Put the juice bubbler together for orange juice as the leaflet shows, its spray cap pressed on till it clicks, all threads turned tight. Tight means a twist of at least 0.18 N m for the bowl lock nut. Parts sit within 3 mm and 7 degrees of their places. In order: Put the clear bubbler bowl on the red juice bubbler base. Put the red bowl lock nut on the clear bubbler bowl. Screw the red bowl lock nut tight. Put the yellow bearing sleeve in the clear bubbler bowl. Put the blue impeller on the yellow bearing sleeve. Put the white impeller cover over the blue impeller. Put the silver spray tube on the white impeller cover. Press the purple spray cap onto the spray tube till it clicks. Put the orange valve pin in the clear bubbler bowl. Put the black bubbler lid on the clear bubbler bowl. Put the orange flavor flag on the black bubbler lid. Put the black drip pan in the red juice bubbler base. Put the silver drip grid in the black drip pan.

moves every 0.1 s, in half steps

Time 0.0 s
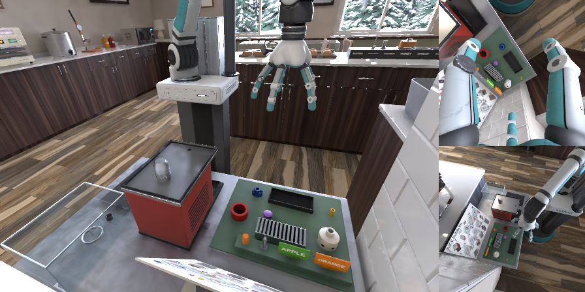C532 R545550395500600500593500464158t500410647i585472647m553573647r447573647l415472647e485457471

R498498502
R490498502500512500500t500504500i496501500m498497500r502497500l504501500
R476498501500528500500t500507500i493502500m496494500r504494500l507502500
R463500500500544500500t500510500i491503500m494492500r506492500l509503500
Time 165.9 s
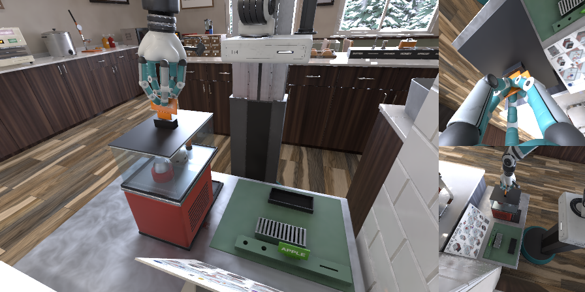C532 R463542377486599497466492406013t500489645i510498647m509514647r492514647l490498647e513413445

R504502499503502497500
Rt500502499
R500498500501500496500
R500498500501500496500
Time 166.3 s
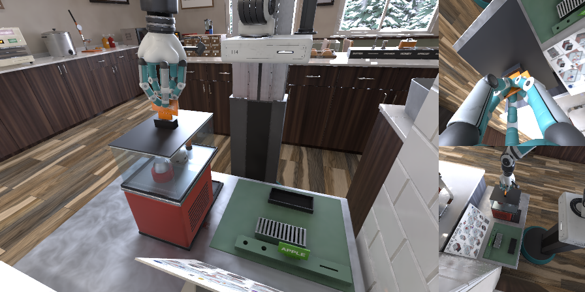C532 R463542376488599499465495407013t500490645i510498647m509514647r492514647l490498647e512414443

R498500500501500496500
R498500502501500496500
R498500502501500494500
R498498502
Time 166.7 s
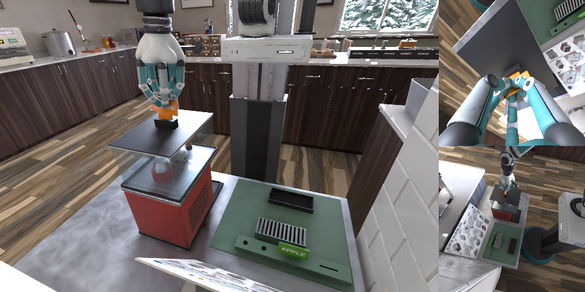C532 R463542376492600500465497406013t500490645i510498647m509514647r492514647l490498647e511415443

R497498503499500496500i496504498
R497500503501500496500
R497500503501500494500
Ri496504497
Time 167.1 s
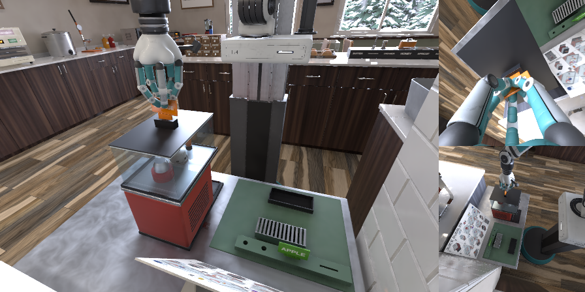C532 R463542376495600500465498406013t500490645i510498648m509514647r492514647l490498647e509416442

R497498503499500496500
R498500502499500496500
R497500503497500495500
R497500503
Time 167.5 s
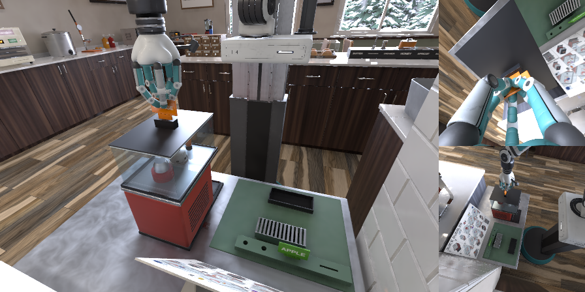C532 R462543376498600499465498406013t500490645i510498647m509514647r492514647l490498647e508416442

R497500503499500496500
R499504504499500496500
R497506505497500497500
R497508507496500499500
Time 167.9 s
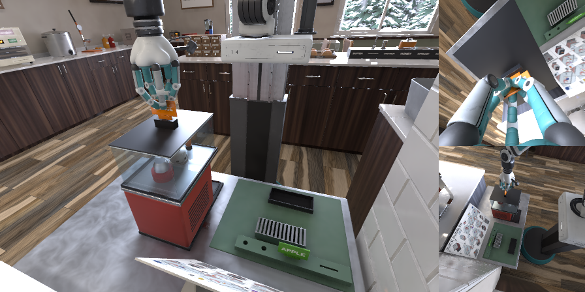C532 R462544376501600497465498406013t500490645i510498647m509514647r492514647l490498647e507416442

R499508506496500501500
R499506504495500503500
R499506504
R499506506496500501500
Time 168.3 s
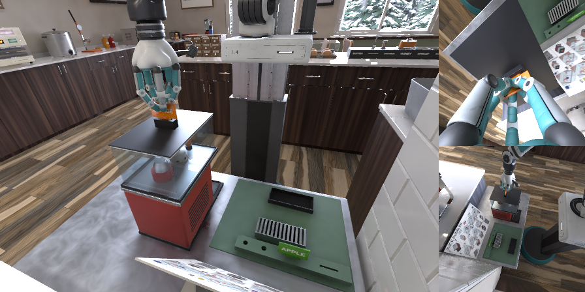C532 R462546377499600495465495407013t500490645i510498647m509514647r492514647l490498647e507416443

R499506506496500501500
R499504504496500501500
hold
hold
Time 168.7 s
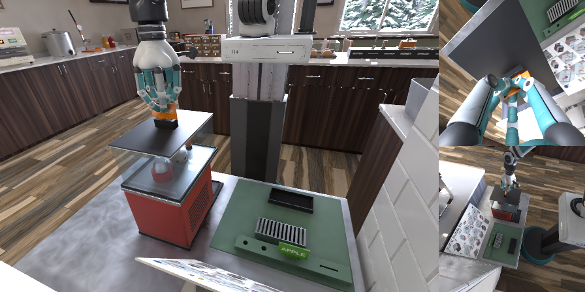C532 R462546377499600492465492407013t500490645i509498647m509514647r492514647l491498647e507416443

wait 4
Rt500501499
hold
R498498502
hold
hold
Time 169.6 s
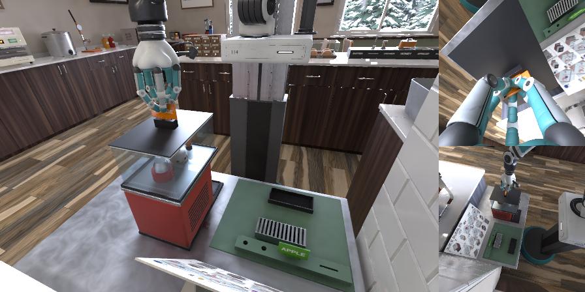C532 R461546377499600492465493407013t500489645i509498647m508514647r492514647l491498647e507416443

hold
hold
hold
R501502504t500499500i500503499m499495498r501495498l499504499
Rt500494500i506501499m500497499r500497499l493502500
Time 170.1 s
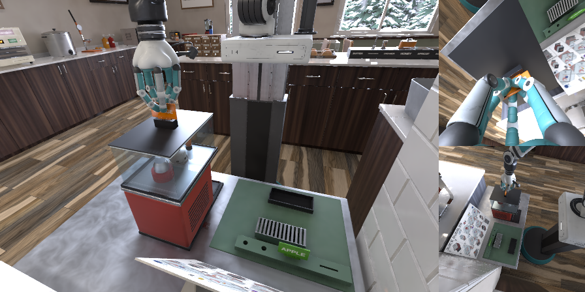C532 R461546377499600492465493407013t500489645i510498647m508514647r492514647l490498647e507416443

R501502504t500491501i510500500m501499500r499499500l490500501
Rt500493501r498499500l490500501
Rt500497501i507499501m501498500r498498500l493500501
Rt500498501i505498501m502499500r497500500l495498501
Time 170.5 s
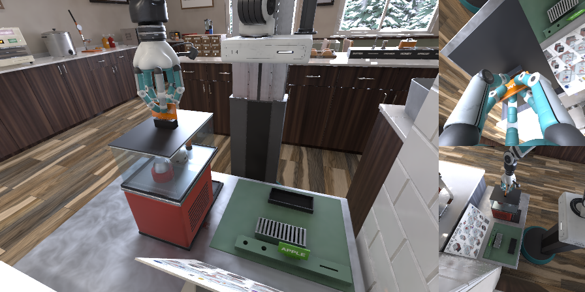C532 R462546377499600492465493407019t500481646i518497647m509515647r491514647l482496647e507416443

Rt500499501i503498501m503500500l497498500
Rt500498500i503497500m504502499r496502499l497497499
R501498504i501499499r498502499l499499499
Rt500498500m503503500r498503500l499499500
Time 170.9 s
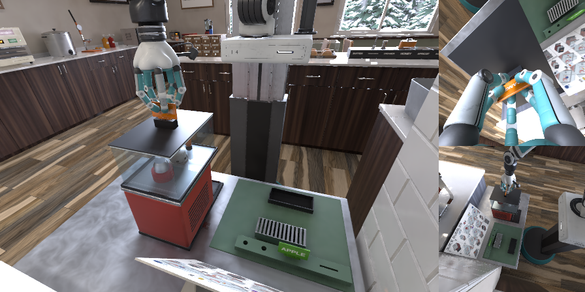C532 R462547377499600493465493407024t500479646i521494647m512516646r488515646l479494646e507416443

Rt500498500i501500500m501502500
R499498504t500497500i503499500m501503500r498503500l497499500
Rt500494500i506498500m503505500r497505500l495498500
R501498504t500494500i506498500m504506500r496506500l494498500
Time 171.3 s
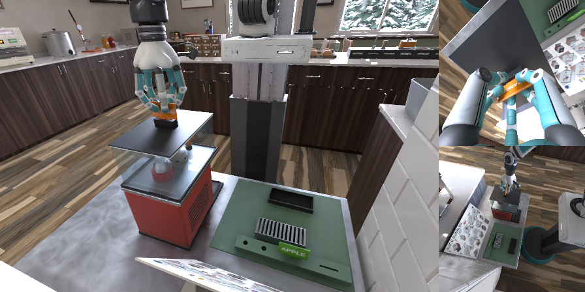C532 R462546378499600492465493407032t500475646i523493646m514519646r486519646l476493646e507416443

Ri504498500l496498500
hold
hold
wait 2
R501492504t500498500i502499500m501502500r499502500l498499500
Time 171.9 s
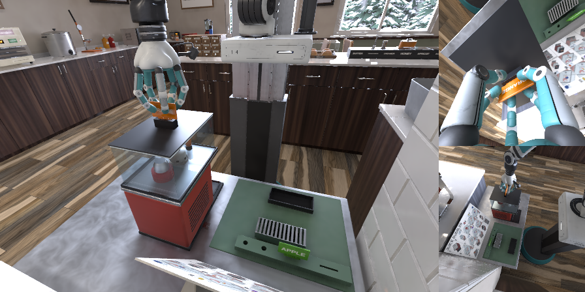C532 R462546378499600492465493407042t500471646i527491646m517523646r483523646l473491647e507416443

R501476504
R507460505
R528450506
R553456509
